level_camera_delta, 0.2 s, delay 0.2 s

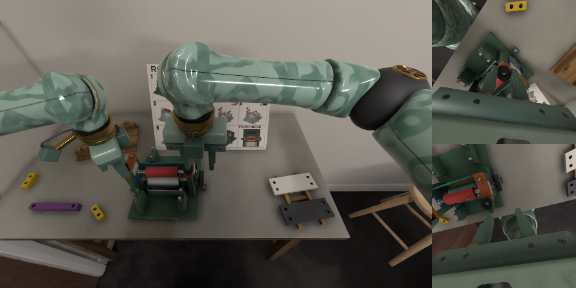R -37 336 236, -1 100 0, 100 0 -4, 43. L -235 382 255, 0 100 0, -50 0 86, 25. Base. Head 0 49. Camera 536, 0 75 66, 100 0 0

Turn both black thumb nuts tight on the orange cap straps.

R477494513501417500500 L500501500500499500476 B500500500
